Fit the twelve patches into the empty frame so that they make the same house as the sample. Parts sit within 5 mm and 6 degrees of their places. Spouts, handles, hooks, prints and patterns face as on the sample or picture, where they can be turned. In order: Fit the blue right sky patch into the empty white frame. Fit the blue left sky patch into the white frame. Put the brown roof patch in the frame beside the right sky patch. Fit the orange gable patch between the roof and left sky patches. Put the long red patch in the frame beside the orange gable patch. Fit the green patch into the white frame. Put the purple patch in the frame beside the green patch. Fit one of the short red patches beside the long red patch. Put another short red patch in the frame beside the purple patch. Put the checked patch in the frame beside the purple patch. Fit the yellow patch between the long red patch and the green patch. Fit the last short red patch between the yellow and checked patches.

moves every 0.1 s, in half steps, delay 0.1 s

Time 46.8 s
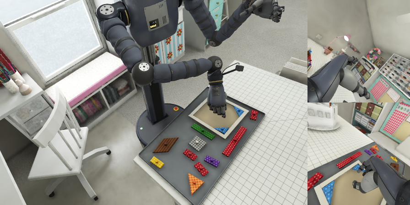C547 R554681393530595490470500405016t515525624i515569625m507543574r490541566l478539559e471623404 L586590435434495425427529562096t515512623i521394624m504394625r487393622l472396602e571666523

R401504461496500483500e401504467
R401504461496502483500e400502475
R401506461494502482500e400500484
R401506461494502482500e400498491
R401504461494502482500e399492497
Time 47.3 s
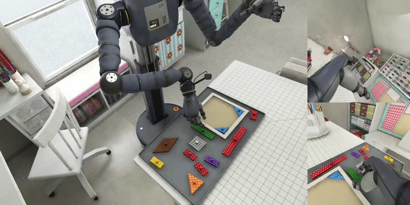C547 R529682383545588485469500405016t515525624i515569625m507543574r490541566l478539559e440623395 L586590435434495425427529562096t515512623i521394624m504394625r487393622l472396602e571666523

R403504462494502482500
R403504462494502482500
R401504461496502483500
R403506462494500482500e407480524
R411508465494500484500e422480526
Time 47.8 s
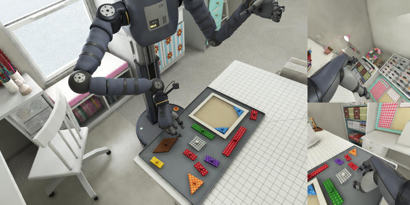C547 R503681372559579480467501406016t515525624i515569625m507543574r490541566l478539559e408621398 L586590435434495425427529562096t515512623i521394624m504394625r487393622l472396602e571666523

R421512467495502485500e436488528
R437520474496502488500e456494523
R454528481497500492500
R475528487
R492524494
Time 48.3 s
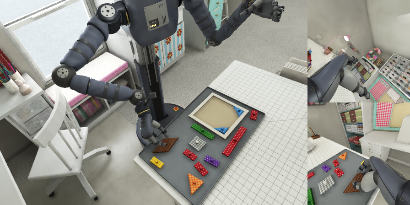C547 R486686365566571477467500406016t515525624i515569625m507543574r490541566l478539559e391617405 L586590435434495425427529562096t515512623i521394624m504394625r487393622l472396602e571666523

R499516497
hold
hold
hold
R500514500t500503500i500496500e508520501
R503524499e512528503
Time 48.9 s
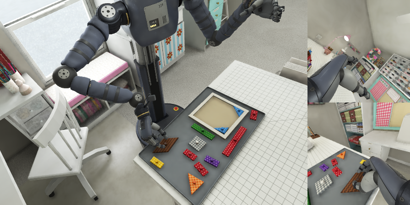C547 R486688365566571477467500406016t515525624i515569625m507543574r490541566l478539559e391618406 L586590435434495425427529562096t515512623i521394624m504394625r487393622l472396602e571666523

R501524498t500503500i500495500e512526503
R499516497499502497500t500503500i500495500e510518502
R498510499t499503500i500495500e509512499
R498504499500500500500t499503500i500495500e507508499
Rt499504500i500495500e508504497
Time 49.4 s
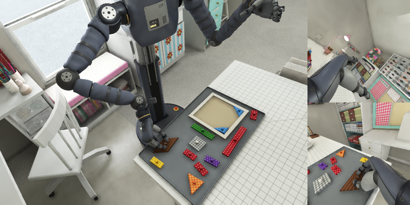C547 R487692365567570476466500406008t516529624i515562625m507543574r490541566l478539559e391623407 L586590435434495425427529562096t515512623i521394624m504394625r487393622l472396602e571666523

R497504497t500504500i501495500
Rt500504500i501495500
Rt500504500i501494500
Rt499501499i500498499
Rt500504499i501495498m500500498r500500498l501500499
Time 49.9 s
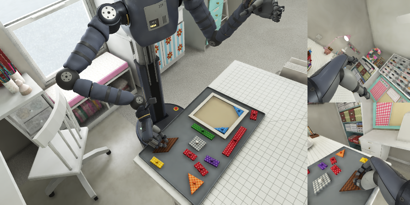C547 R486692365567571476467500406002t516533625i516556626m507544574r490541566l478539559e391623407 L586590435434495425427529562096t515512623i521394624m504394625r487393622l472396602e571666523

Ri501495497m500500497r500500497l501500497
Ri500498498m500500497
Rm500500497r500500497
Rm500500497l500501498
R499500497
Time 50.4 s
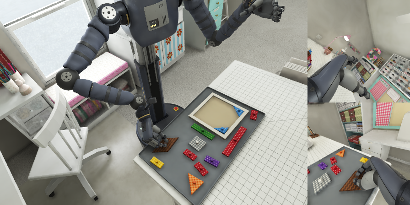C547 R486692365567571476467500406001t516533624i516556626m507544570r490540563l479539557e391623407 L586590435434495425427529562096t515512623i521394624m504394625r487393622l472396602e571666523

R499486497
R499468497
R502446501
R511432505
R543442516500502500500e533498477
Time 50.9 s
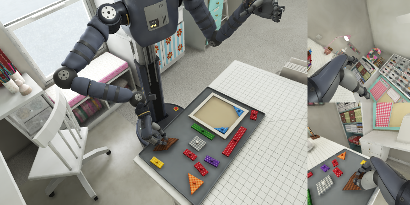C547 R487685365567571476466500406001t516533624i516556625m507544568r490540561l479540555e389620407 L586590435434495425427529562096t515512623i521394624m504394625r487393622l472396602e571666523

R575464529500506500500e569520464
R593484537500506500500e598538463
R597496537500506500500e609544468
R597500538500506500500e617548475
R594502539501506498500e621546486
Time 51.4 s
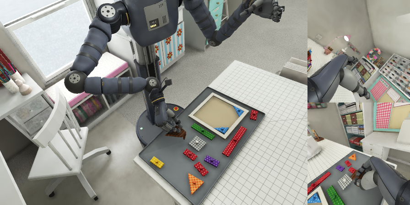C547 R506675373566571473463500407001t516533624i516556625m507544568r490541561l479540555e405624400 L586590435434495425427529562096t515512623i521394624m504394625r487393622l472396602e571666523

R594502539501506498500e624540493
R595502538500506500500e624548509
R597502538500506500500e623552523
R594504539502508501500e623542528
R594506539500506500500e624526530
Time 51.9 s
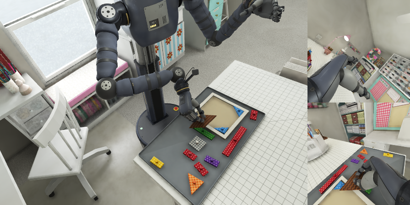C547 R533675384564571470457500410001t516533624i516556625m507544568r490541561l479540555e434636401 L586590435434495425427529562096t515512623i521394624m504394625r487393622l472396602e571666523

R591510536500506500500e620518535
R577526532500506500500e602518541
R559544525e580520542
R530554512e548520535
R506554502e524518525
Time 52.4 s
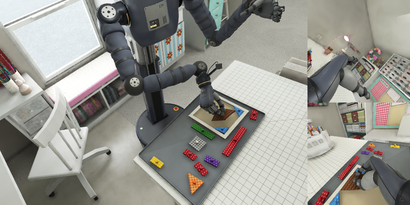C547 R555680393562571467452500412001t516533624i516556625m507544568r490540561l479540555e459642409 L587590435434495425427529562096t515512623i521394624m504394625r487393622l472396602e571666523

R496544498501500498500e513518521
R496530500e511518520
R496516500e511512515
hold
hold
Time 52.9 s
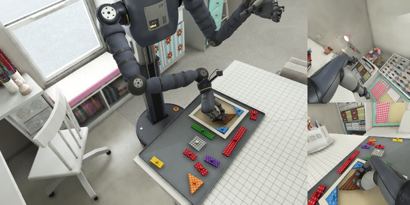C547 R556690394562571467452501412001t516533624i516556625m507544568r490540561l479540555e460646413 L586590435434495425427529562096t515512623i521394624m504394625r487393622l472396602e571666523

hold
R499502491500496500500
R502502486498494499500
R503502482498492499500
R505502483498490499500
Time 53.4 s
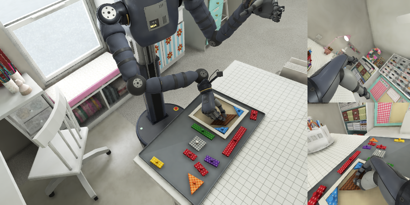C547 R557690392563571468454500411001t516533624i516556625m507544568r490540561l479540555e459646413 L586590435434495425427529562096t515512623i521394624m504394625r487393622l472396602e571666523

R503502482498490499500
R502502484498492499500
R501502487499494497500
R500502489
R499504493500500500500
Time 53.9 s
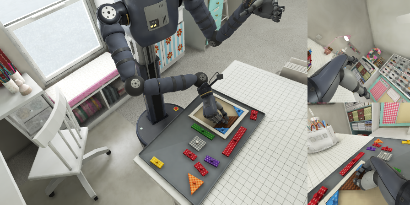C547 R559690389566569472461499408001t516533624i516556625m507544568r490540561l479540555e457645411 L586590435434495425427529562096t515512623i521394624m504394625r487393622l472396602e571666523

hold
R498504499
hold
hold
hold
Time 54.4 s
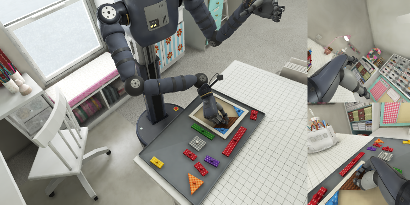C547 R559691388566570472461499408001t516533624i516556625m507544568r490540561l479540555e457645411 L586590435434495425427529562096t515512623i521394624m504394625r487393622l472396602e571666523

Rt499502499i500498499
Rt500499500i500499500
Rt500498500i500502500
Rt500497500i499503500
Rt500496500i499504500
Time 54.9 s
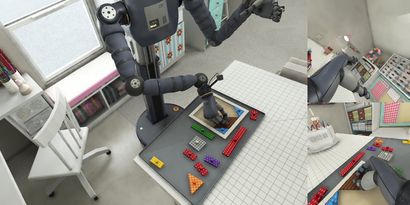C547 R559691388566570472461499408003t516532624i516556626m507544568r490540561l479540555e457645411 L586590435434495425427529562096t515512623i521394624m504394625r487393622l472396602e571666523

Rt500492500i499510500m500500502r500500501l500500501
Ri499510500r500500502l500500502
Rt499495500m500499503l500499503
Rm500499503r500500502
Rm499500502r500500502
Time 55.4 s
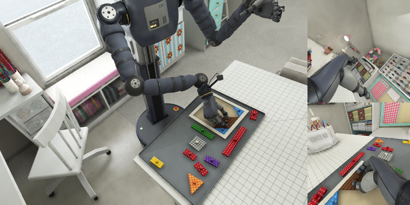C547 R559691388566570472461499408016t516524624i515567625m507543571r490540563l479540557e457645411 L586590435434495425427529562096t515512623i521394624m504394625r487393622l472396602e571666523

Rm499500502r500500502l500500501
Rm500501502
hold
R499500497l501500501
R499498497
R498496499t499500500
R496486498t500502500
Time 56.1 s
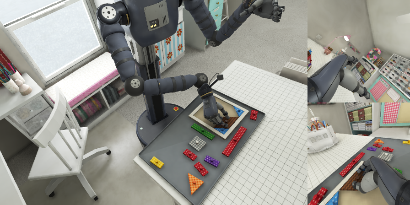C547 R559690388566570472461499408018t515523624i515569625m507544574r490540566l479539560e457645411 L586590435434495425427529562096t515512623i521394624m504394625r487393622l472396602e571666523

R497472497
R486466481500496500500e499478482
R468468456501492503500
R452476432503490503500
R443488420503486503500e442470467
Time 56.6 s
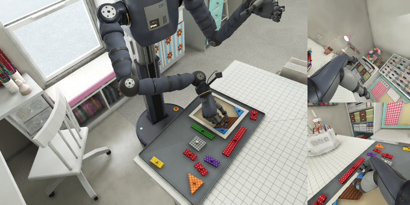C547 R555682382566570475465499406016t515525624i515569625m507544574r490540566l479539560e453640406 L587590435434495425427529562096t515512623i521394624m504394625r487393622l472396602e571666523

R438496411502484505500e440464468
R436500410502484505500e442466473
R438502411502486505500e446468479
R439502412500486504500e452468484
R439500412500484504500e460466486
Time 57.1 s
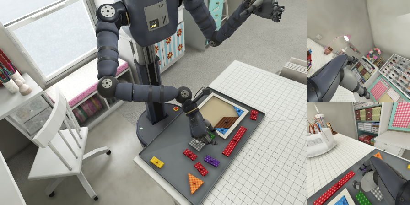C547 R538681359566574485478500402016t515525624i515569625m507544574r490540566l479539560e434631398 L586590435434495425427529562096t515512623i521394624m504394625r487393622l472396602e571666523

R438502411502484505500e466466488
R438502411502486505500e477468488
R439502412502486505500e483464489
R442504415500484504500e495464487
R445506419500486504500
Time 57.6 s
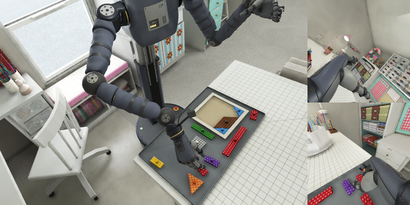C547 R522681335563577495492500400016t515525624i515569625m507544574r490540566l479539560e423622395 L586590435434495425427529562096t515512623i521394624m504394625r487393622l472396602e571666523

R453514431500488504500
R463522448501490503500
R477526467
R490526483499498502500
R498520495
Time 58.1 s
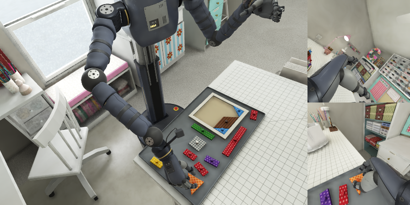C547 R513686321562579501501500400016t515525624i515569625m507544574r490540566l479539560e425616393 L586590435434495425427529562096t515512623i521394624m504394625r487393622l472396602e571666523

R497512497
hold
R499504497
hold
hold
hold
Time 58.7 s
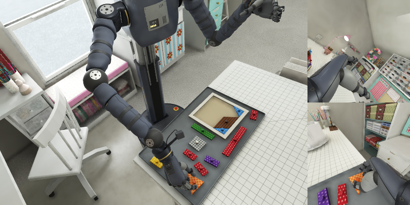C547 R513687321561579501501500400016t515525624i515569625m507544574r490540566l479539560e426617393 L586590435434495425427529562096t515512623i521394624m504394625r487393622l472396602e571666523

hold
R500502496
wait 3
R498516495t500505500i500495500
R499528493
R500528496t500505500i500494500
R498518495t500504500i501494500
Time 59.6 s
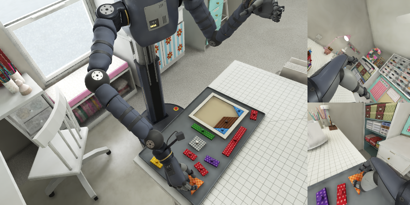C547 R513690321561579501501500400011t515529624i515565626m507544574r490540566l479539560e428619393 L586590435434495425427529562096t515512623i521394624m504394625r487393622l472396602e571666523

Rt500504500i501494500
Rt500504500i501494500
Rt499505500i500494500
R500506496t499505500i500494500
Rt499503499i500496499m500500499l500500499
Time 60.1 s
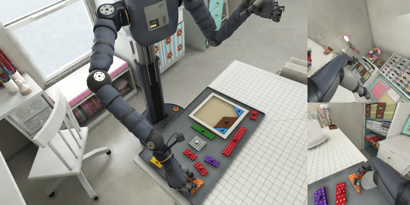C547 R513692321561579501501500400002t516533625i516558626m507544574r490540566l479539560e429620393 L586590435434495425427529562096t515512623i521394624m504394625r487393622l472396602e571666523

R500506496i501497498m500500498r500500499l500500498
Rm500500497r500500498
Rr500500498l500500498
hold
hold
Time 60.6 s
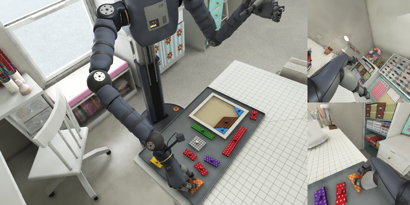C547 R513692321561579501501500400001t516534624i516557625m507544572r490540564l479539558e429620393 L586590435434495425427529562096t515512623i521394624m504394625r487393622l472396602e571666523

R498488495
R501470498501502498500
R511454515501506498500e480486496
R521452537500510500500e477490499
R537462561500518500500
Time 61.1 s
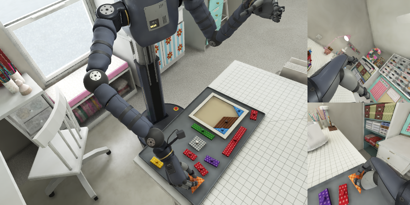C547 R514686323561579500499500400001t515534624i516557625m507544571r490540563l479539557e425618393 L586590435434495425427529562096t515512623i521394624m504394625r487393622l472396602e571666523

R549482579500524500500
R557494587500526500500t501503499m500500499r500501499
R556500589500526500500e548528505
R556502589500526500500e560524506
R555504590500526500500e574528509
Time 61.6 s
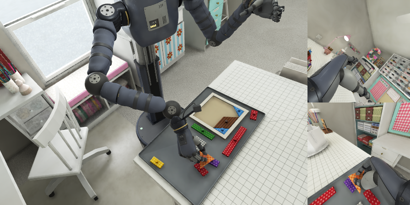C547 R527680343560579487478500402001t515534624i516557625m507544571r490541563l479539557e427623395 L586590435434495425427529562096t515512623i521394624m504394625r487393622l472396602e571666523

R555504590500526500500e585530514
R555504590502526501500e594530520
R555504590502526501500e601530527
R556504589500526500500e607528534
R556504589500526500500e612524543
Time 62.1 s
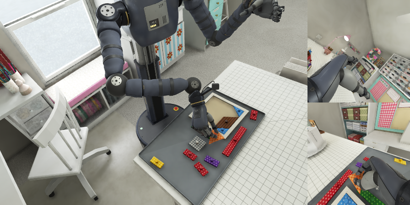C547 R542680368555579473455500411001t515534624i516557625m507544571r490541563l479539557e446631399 L586590435434495425427529562096t515512623i521394624m504394625r487393622l472396602e571666523

R554504590499526502500e614522554
R554502590499526502500e614518565
R554504588502526501500e612516573
R551512584502524501500e605512581
R545520573500522500500e593508582
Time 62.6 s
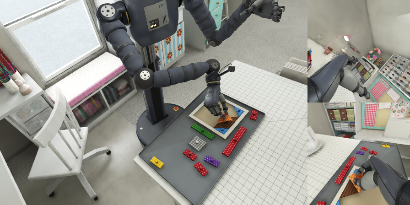C547 R557680392546579460435500424001t515534624i516557625m507544571r490541563l479539557e473637413 L586590435434495425427529562096t515512623i521394624m504394625r487393622l472396602e571666523

R529532549500514500500
R513542525500508500500
R501538507
R497528501
R496514498
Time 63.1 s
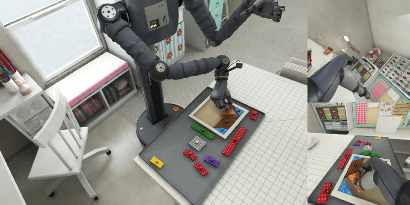C547 R565688403541579454426500433001t515534624i516557625m507544571r490541563l479539557e485640426 L586590435434495425427529562096t515512623i521394624m504394625r487393622l472396602e571666523

hold
R498502499
R498502499
hold
R499502497
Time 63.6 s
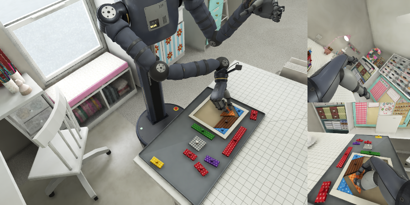C547 R565690403541579455426500433001t515534624i516557625m507544571r490541563l479539557e485641427 L586590435434495425427529562096t515512623i521394624m504394625r487393622l472396602e571666523

R504502495503502499500
R509502495503502497500
R509502493502502496500
R507502494
R506502496501502498500
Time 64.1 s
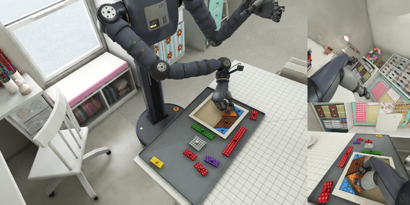C547 R567690402542579455425502434001t515534624i516557625m507544571r490541563l479539557e487640428 L586590435434495425427529562096t515512623i521394624m504394625r487393622l472396602e571666523

R506502496
R504502495
R502502496
R498504499
hold
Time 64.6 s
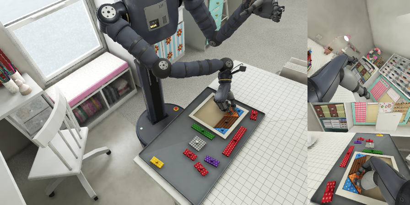C547 R569691401542579455425503434001t515534624i516557625m507544571r490541563l479539557e489639430 L586590435434495425427529562096t515512623i521394624m504394625r487393622l472396602e571666523

hold
Rt500501500i500499500
Rt499500500i499500500
Rt500498500i500502500
Rt500497500i500503500
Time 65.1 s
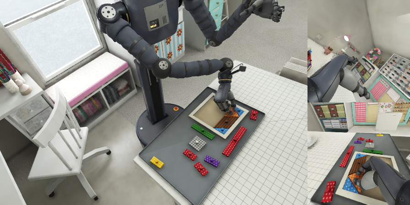C547 R569691402542579455425503434002t516534624i516557626m507544571r490541563l479539557e489639430 L586590435434495425427529562096t515512623i521394624m504394625r487393622l472396602e571666523

R498504499t500496500i500505500
Rt500491500i499511500m500500501r500500501l500500501
Rt499490500i498513500m500500502r500500502l500500502
Rt499490500i498512500
Rt499497500i498509500m500500502r500500502
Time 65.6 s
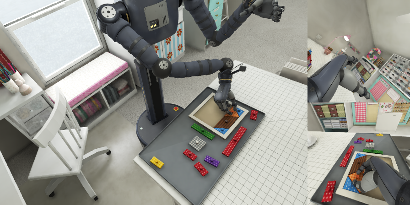C547 R569691402542579455425503434013t516526624i516564625m507544571r491541564l479539558e489639430 L586590435434495425427529562096t515512623i521394624m504394625r487393622l472396602e571666523

Rt499502500i498507500r500499501l500500501
Rt500503500i499506501m499500502
Ri499505501r500499501
Rt500501500
R495502496i499503501
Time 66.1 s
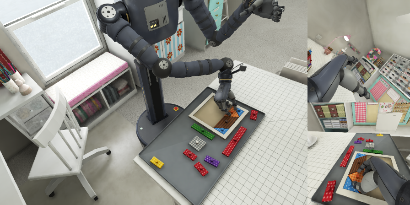C547 R569691402542579455425502434018t515525624i515571625m506544574r491540566l478539559e489639430 L586590435434495425427529562096t515512623i521394624m504394625r487393622l472396602e571666523

R495500496
R495496496i499501501
R497488497i499500501
R496474498i500497500
R494466484501494498500i500496499
